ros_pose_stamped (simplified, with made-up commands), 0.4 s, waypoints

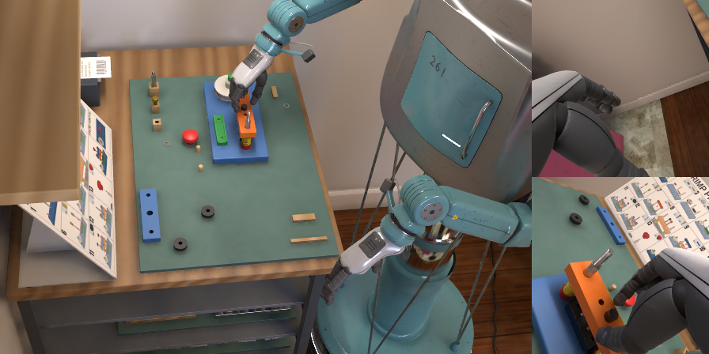R 294 -398 891, 6 1 -100, 99 11 6, 19, tips 15 22 124, 15 69 125, 7 43 69. L 390 124 921, 0 0 -100, -100 0 0, 96, tips 15 12 123, 21 -106 124, 4 -106 125. Base. Camera 1028 626 2105, -41 -51 -76, -83 55 8
right_pose: {position: {x: 0.2942, y: -0.3984, z: 0.8908}, orientation: {x: 0.668, y: 0.744, z: 0.023, w: 0.018}}
right_gripper: {position: 0.0189}
right_thumb: {thumb_x: 0.0150, thumb_y: 0.0221, thumb_z: 0.1242}
right_index: {index_x: 0.0154, index_y: 0.0689, index_z: 0.1255}
right_middle: {middle_x: 0.0066, middle_y: 0.0432, middle_z: 0.0695}
left_pose: {position: {x: 0.3904, y: 0.1240, z: 0.9211}, orientation: {x: -0.707, y: 0.707, z: 0.000, w: 0.000}}
left_gripper: {position: 0.0960}
left_thumb: {thumb_x: 0.0152, thumb_y: 0.0119, thumb_z: 0.1231}
left_index: {index_x: 0.0212, index_y: -0.1056, index_z: 0.1243}
left_middle: {middle_x: 0.0041, middle_y: -0.1062, middle_z: 0.1253}
base: {forward: 0.0000, left: 0.0000, turn_left: 0.000}

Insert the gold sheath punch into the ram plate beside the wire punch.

right_pose: {position: {x: 0.3027, y: -0.4082, z: 0.9371}, orientation: {x: 0.668, y: 0.744, z: 0.024, w: 0.019}}
right_gripper: {position: 0.0167}
right_thumb: {thumb_x: 0.0149, thumb_y: 0.0244, thumb_z: 0.1245}
right_index: {index_x: 0.0150, index_y: 0.0691, index_z: 0.1251}
right_middle: {middle_x: 0.0066, middle_y: 0.0437, middle_z: 0.0731}
left_pose: {position: {x: 0.3904, y: 0.1242, z: 0.9211}, orientation: {x: -0.707, y: 0.707, z: 0.000, w: 0.000}}
base: {forward: -0.0001, left: -0.0001, turn_left: 0.000}
